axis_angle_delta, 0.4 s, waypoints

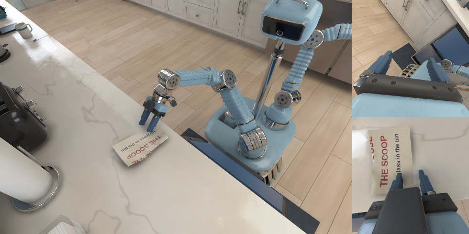R -265 -600 929, 0 -71 -71, -100 1 -2, 45. L 381 294 964, 35 -73 -59, -74 -60 30, 94. Camera 224 -837 1591, -49 41 -76, 71 70 -8

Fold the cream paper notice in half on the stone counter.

right position: -0.1 -0.1 -0.1; rotation: 0.99 0.17 0.01 0.4; gripper: 4.2
left position: 0.0 0.0 0.0; rotation: 0.59 0.81 -0.07 0.1
